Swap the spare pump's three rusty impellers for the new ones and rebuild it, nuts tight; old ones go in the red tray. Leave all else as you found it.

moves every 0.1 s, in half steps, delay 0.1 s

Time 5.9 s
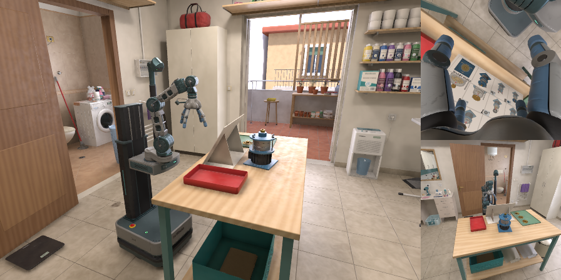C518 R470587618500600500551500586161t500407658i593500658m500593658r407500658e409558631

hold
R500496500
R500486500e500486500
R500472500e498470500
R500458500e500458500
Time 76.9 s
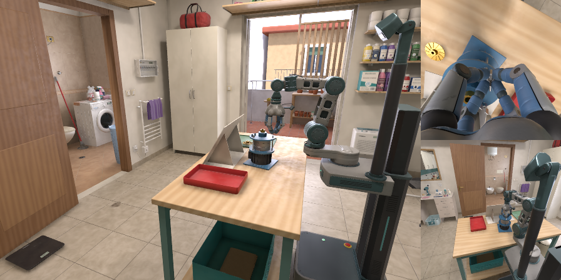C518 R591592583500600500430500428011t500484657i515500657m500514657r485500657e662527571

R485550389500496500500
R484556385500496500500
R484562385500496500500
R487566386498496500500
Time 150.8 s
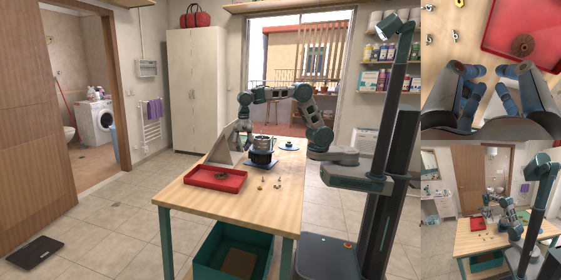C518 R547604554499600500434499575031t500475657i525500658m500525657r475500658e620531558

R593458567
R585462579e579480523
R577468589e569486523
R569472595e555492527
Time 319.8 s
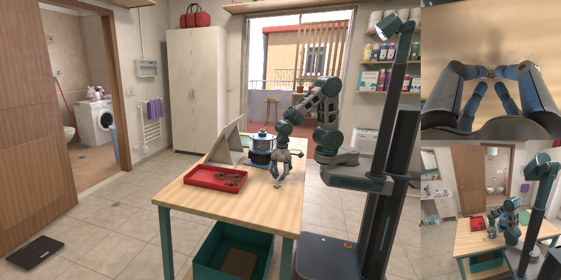C518 R591643536500600500404500473027t500477657i523500657m500523657r477500658e641526543

hold
R502502500
hold
Rt500502499i497500499m500497499r503500499
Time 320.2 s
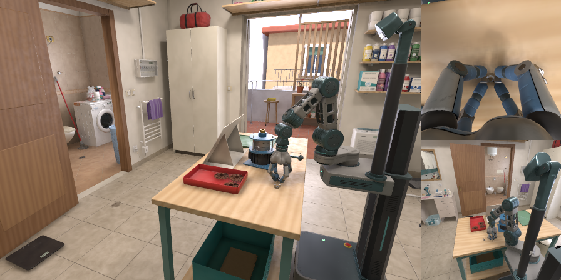C518 R591645536500600500404500473027t500477657i523500657m500523657r478500657e638526542

Rt500505498i493500497m500493497r508500497
R500502500t500507497i488500495m500488495r512500495
hold
Rt500504499r507500497
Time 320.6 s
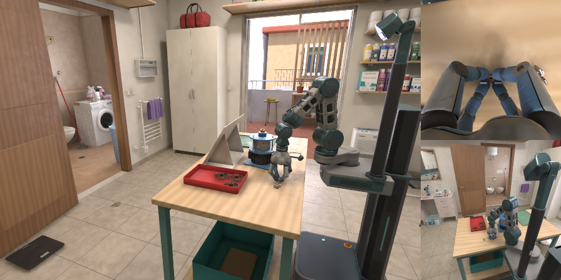C518 R591646536500600500404500473014t500483655i516500654m500515654r485500655e638527542

hold
hold
hold
R500498500
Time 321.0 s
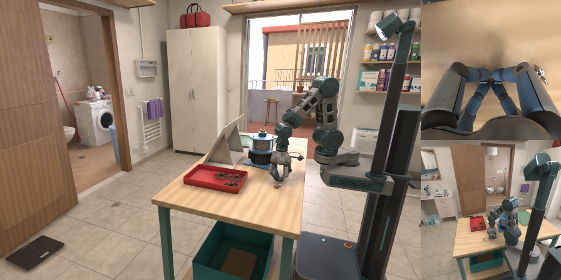C518 R591645536500600500404500473013t500484655i516500654m500515654r485500655e638527542

R500482500
R500462500t500502499
R499434504500504500500
R494412512500508500500
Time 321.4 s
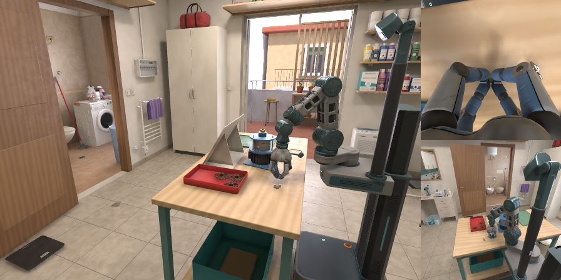C518 R591640536500600500404500474013t500484655i516500654m500515654r485500655e642526543

R489398525500514500500
R482394539500518498500
R471400554500522498500
R465408565500524498500
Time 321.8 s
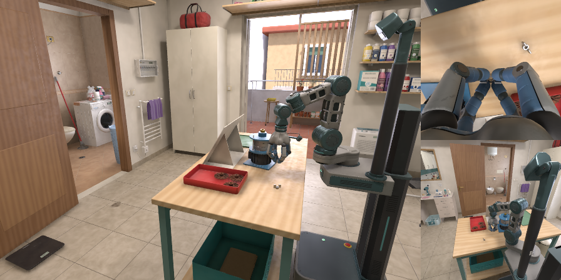C518 R587616543499600500401499487013t500484655i516500654m500515654r485500655e655525547

R460418577500526498500
R457426583502528500500
R453436591502530500500
R450444595500530500500
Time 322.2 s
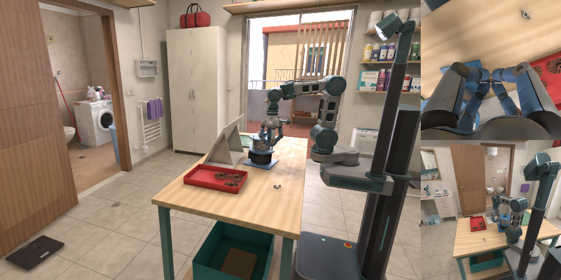C518 R579601558499600500400499504013t500484655i516500654m500515654r485500655e651525550

R449454600500530498500
R449464600500528500500
R453478591500522500500
R460490579500516500500
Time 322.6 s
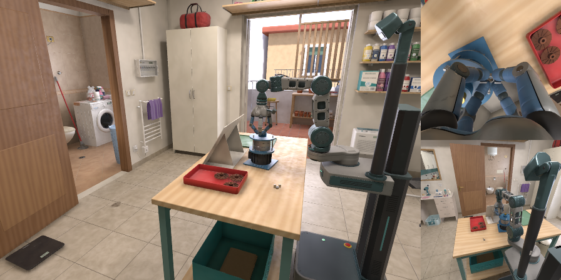C518 R568591578500600500403500524013t500484655i516500654m500515654r485500655e640526558

R470508556500510500500
R481518535502506502500
R493514516
R499506504
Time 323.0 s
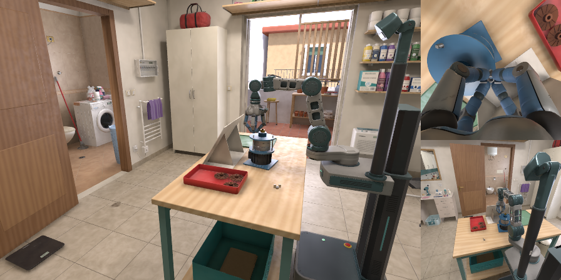C518 R563593589500600500405500531013t500484655i516500654m500515654r485500655e631527565

hold
hold
hold
R500504498
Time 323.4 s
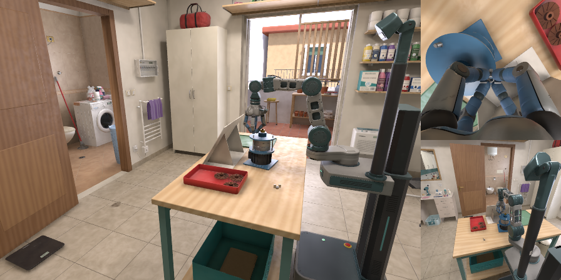C518 R563594589500600500405500531013t500484655i516500654m500515654r485500655e631527565

R498508498
R498510500
R500512500
R502510500
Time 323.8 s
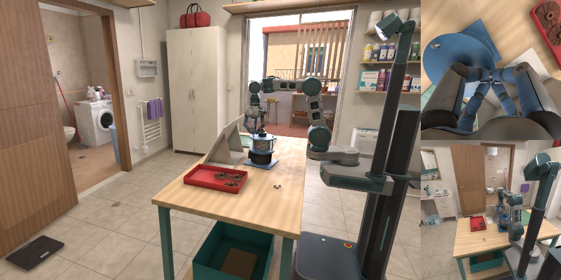C518 R563595589500600500405500531013t500484655i516500654m500515654r485500655e631527565

R500510500
R500510500
R500510502i494501498
R500514502t500502499r505501498
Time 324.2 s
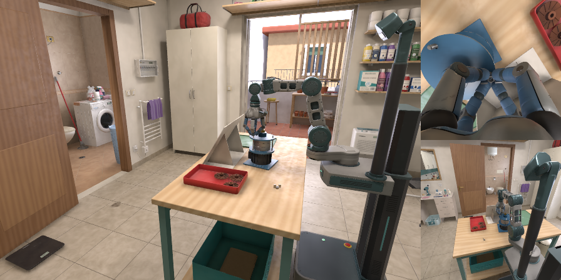C518 R563597589500600501405499531012t500484655i516500655m500515654r486500654e631527565

R500516502i494501497r504501498
R500500502500500500500i492501496r503501499
Ri493501496r504501498
Ri493501497r504501498
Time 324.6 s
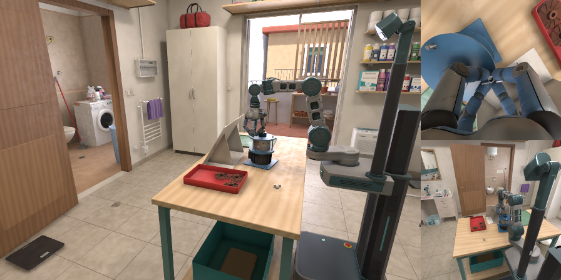C518 R562598589500600501405499531013t500483655i516500655m500515654r485500654e631527565

Ri493501497r505501498
Ri493501497r505501498
Ri493501497m501496499r505501498
Ri494501497m501497499r504501498
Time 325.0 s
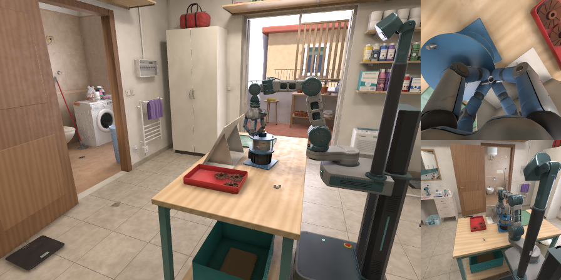C518 R562598589500600501405499531013t500483655i516500655m500515654r485500655e631527565

R502498500498500498500t500501499i498500498m500499499r502500499
Rt500499500i501500500m500500499r499500500
R500486502m500500499
R500468500
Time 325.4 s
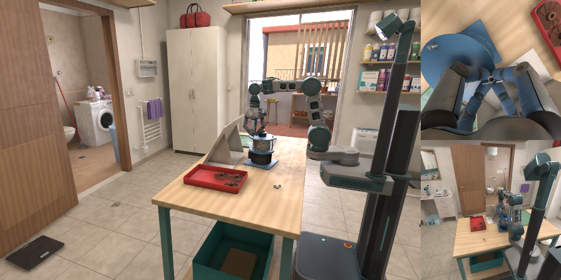C518 R563597589500600500405500531014t500483655i517500655m500516654r485500655e631527565

R504466489500504500500
R508476474500508500500
R515496447500510500500
R520514424500512500500i499500500
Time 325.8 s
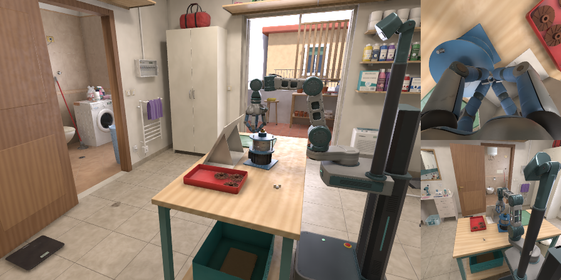C518 R564591585500600500406500534015t500482655i518500655m500516654r484500655e632527564

R525528402500514500500
R531538391500516498500
R532546388498516498500
R531550391498514500500i499500499
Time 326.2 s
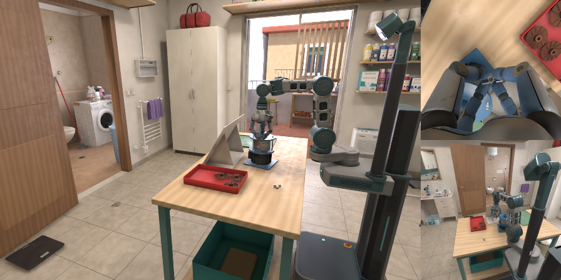C518 R570598564501600500410501544015t500482655i518500656m500516654r484500655e639526554

R531554393500512500500
R529556393500512500500
R530560395498514500500
R529564399498514500500r501500499
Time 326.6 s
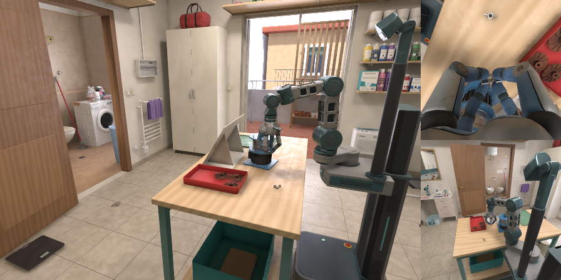C518 R577612538500600500416500554015t500482655i517500655m500516654r484500655e645526543

R526566408500512500500
R523568419500512500500
R515564441498512500500
R511554465498508500500
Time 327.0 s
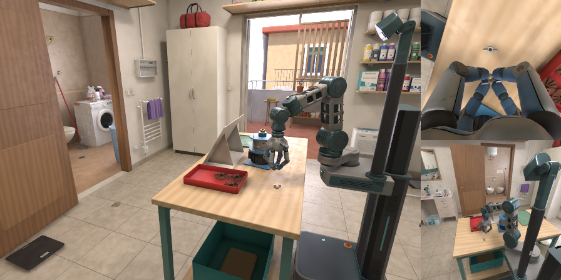C518 R581626521501600500422501562015t500482655i517500655m500516654r484500654e643526535

R505534485498504500500r501500500
R501512496i499500500m500500501
hold
hold
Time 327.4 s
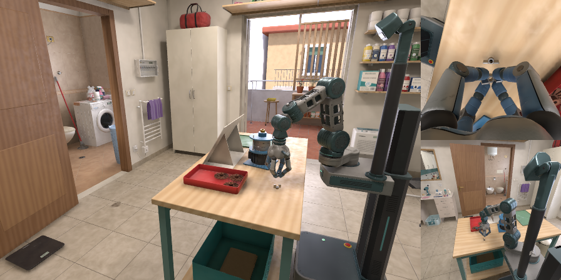C518 R582631519501600499423501564015t500482655i517500655m500516654r484500655e641527534

Rm500500499
R500500500
R501510496i498500499r502500499
R501530485
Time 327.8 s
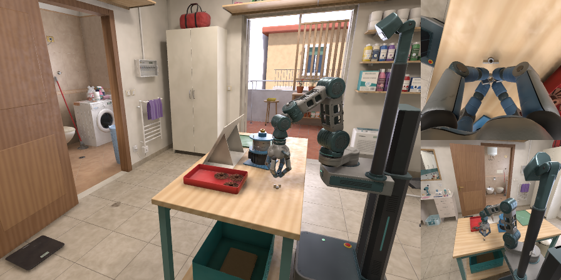C518 R582631519500600499423501564015t500482655i517500655m500516654r484500655e641527534

R502546481
R500550484
R502546491
R502542498i499500500
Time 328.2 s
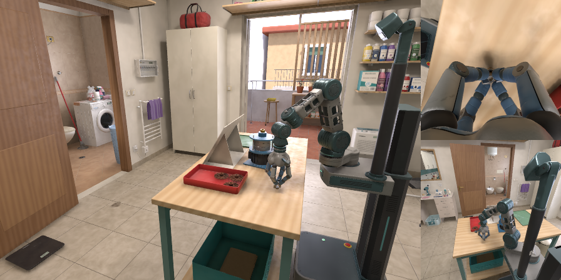C518 R582640515501600499423501563015t500482655i517500655m500516654r485500655e636528532

R500530500500498502500
R498514500
Rt500501500m500499500r500500501
Ri500500499r500500501
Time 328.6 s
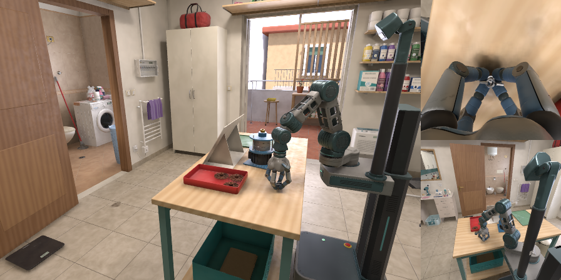C518 R582645515500600499422500563015t500482655i517500655m500516654r485500654e632530530

hold
Rt500500502i505500502m500503503r494500502
Rt500497502i502500502m500504503r498500501
Rt500500499i497500499m500499500r503500499
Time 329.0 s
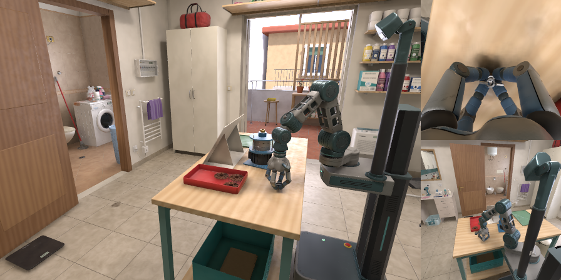C518 R582645515500600499422500563016t500482656i519500656m500517655r483500656e632530530

Rt500504498i490500496m500493497r510500496
Rt500506497i489500495m500491495r511500495
Rt500503499i493500497m500495497r507500497
R500490500t500501500i496500499m500498499r505500498
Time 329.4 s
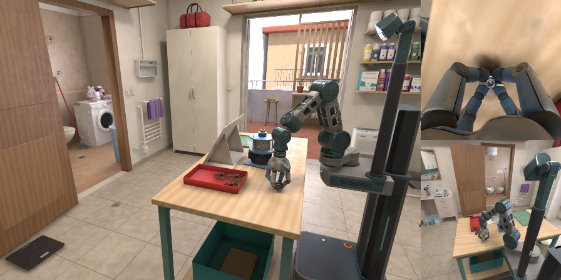C518 R582645515500600499422500563012t500484655i516500655m500515654r485500655e632530530

R500472500m500499500
R502448508500504500500
R503430522500512500500i495500498
R506420544500518500500i494500497m500498499
